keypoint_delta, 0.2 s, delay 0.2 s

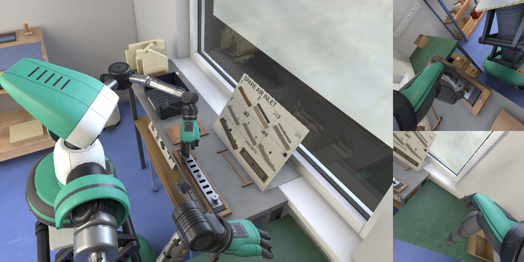R 85 648 332, 0 100 0, 92 0 39, 96, tips 15 -12 123, 21 106 124, 4 106 125, -13 107 122, -28 104 102. L -43 927 919, 1 100 1, 3 -1 100, 20, tips 14 -30 124, 23 -65 125, 6 -64 125, -10 -43 56, -22 -41 51. Base. Camera 981, 0 67 75, 100 0 0

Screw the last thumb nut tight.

R499500500 L498500499521501475482500527t502489497i499505499m500506497r500500500l500499500 B500500500
